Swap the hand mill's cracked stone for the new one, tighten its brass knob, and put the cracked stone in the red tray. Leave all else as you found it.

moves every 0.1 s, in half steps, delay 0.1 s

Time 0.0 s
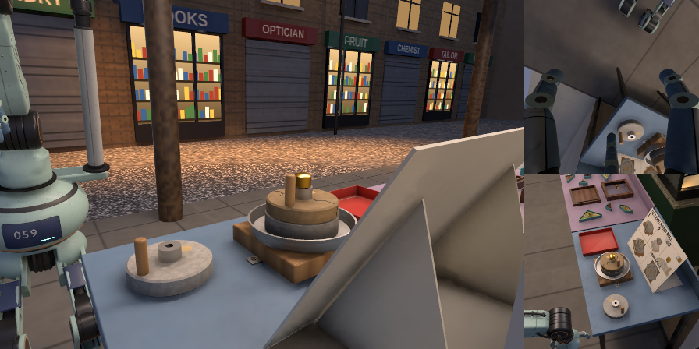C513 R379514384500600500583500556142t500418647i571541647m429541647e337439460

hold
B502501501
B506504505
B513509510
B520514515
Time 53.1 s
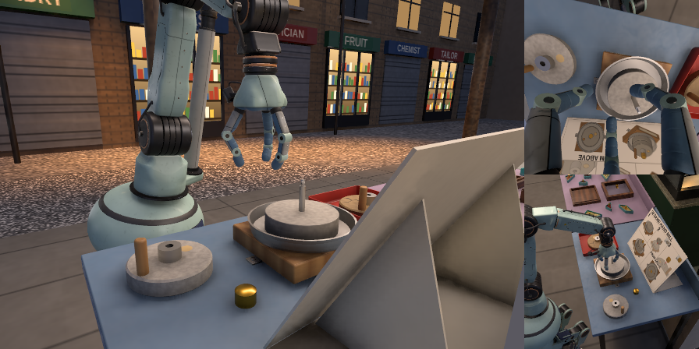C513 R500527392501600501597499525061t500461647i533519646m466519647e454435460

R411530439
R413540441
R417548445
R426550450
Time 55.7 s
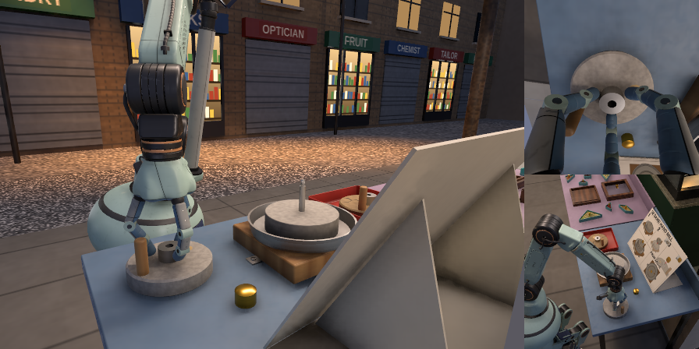C513 R465560369500600500597500524042t500472647i526515646m475514647e457442436

Rt500505500i496498500m505497500
Rt500502500i496498500m501500500
Ri500499500m502499499
R500500500500502500500t500509496i490494495m512493494
Rt500518492i480488489m523487488
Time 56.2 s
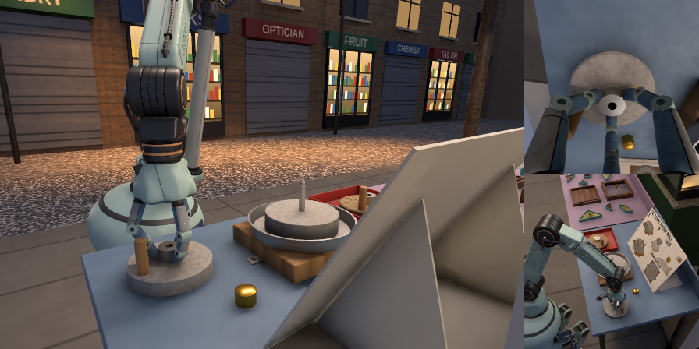C513 R465560369500600500597500524034t500475647i522513647m478513647e457442436

Rm522487488
Ri480489490
R500496500
R500486500
R500470500t500518492i479488489m522487488
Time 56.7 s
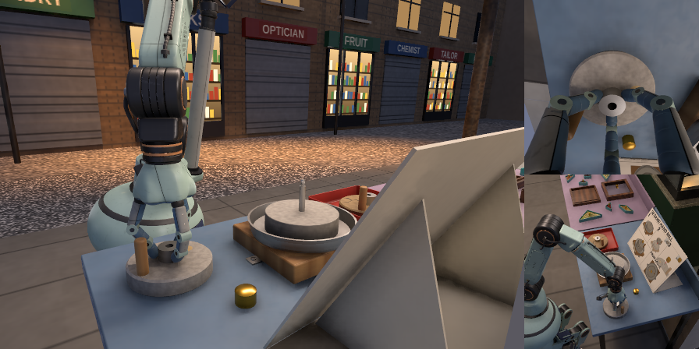C513 R465560369500600500597500523031t500477646i521512646m480512646e457442436

R500446500t500520490i476487486m524485485
R500426500t500522489i474485484m527484483
R500400502500498500500t500523488i473484483m528483481
R502384500500496500500
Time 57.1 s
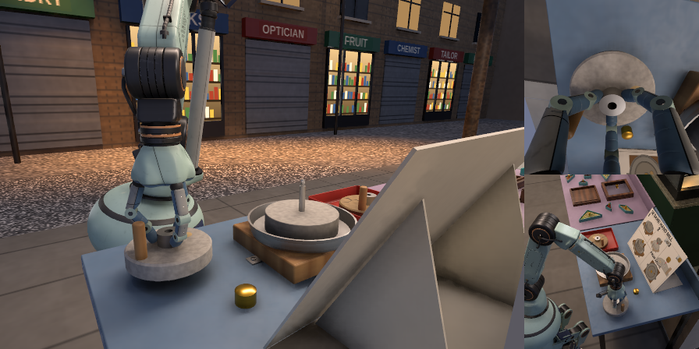C513 R465552369500600500597500523031t500477646i521513646m480511646e456440441

R508382503500494500500
R521390508500492500500
R546404520500492500500
R569426531500492500500
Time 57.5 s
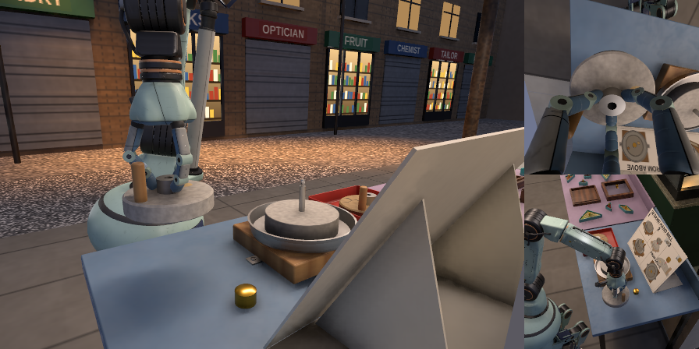C513 R467528370500600500596500527030t500477646i521512646m480511646e454436451

R585458537502492500500
R594482541502492500500
R598494542500494498500
R598496544500494498500
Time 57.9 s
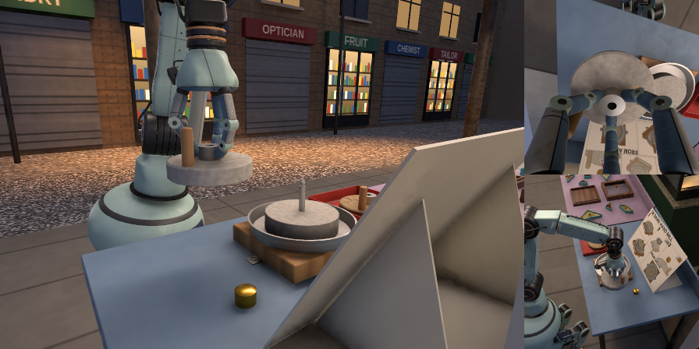C513 R484519377499600500594501533030t500477646i520512646m480511646e454435457

R598494544502492498500
R598494544502492498500
R594496543500492498500
R587498539500494498500
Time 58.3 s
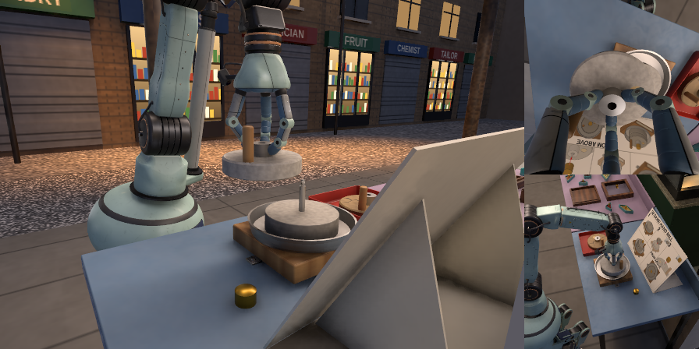C513 R506519387499600500593501538030t500477646i520512646m480511646e457436456

R569504531502494498500
R550510522
R527512512500498498500
R510510505
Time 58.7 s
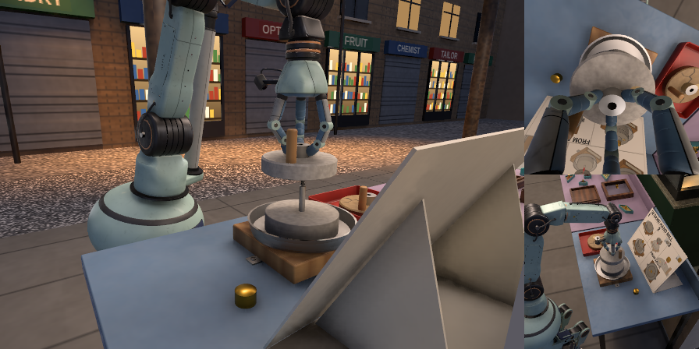C513 R521522394500600500591500541030t500477646i520512646m480511646e462438454

hold
R500496500
hold
hold
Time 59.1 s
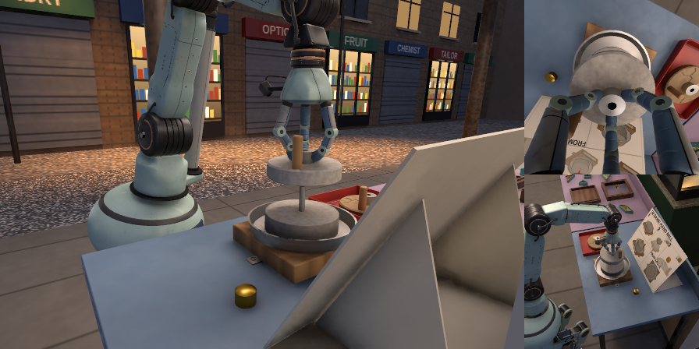C513 R523524395500600500591500542030t500477646i520512646m480511646e462438453

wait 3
R496492502
hold
hold
R500492500
